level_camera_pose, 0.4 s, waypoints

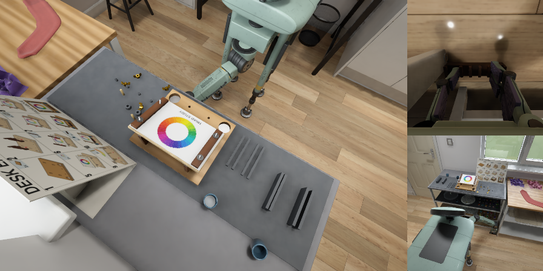R -333 1337 660, -1 100 -1, 84 0 -54, 59. Base. Camera 1375, 4 92 38, 100 -5 0
R417834415499600499584500446059 B500500500

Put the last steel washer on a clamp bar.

R417834416499600499584500446050
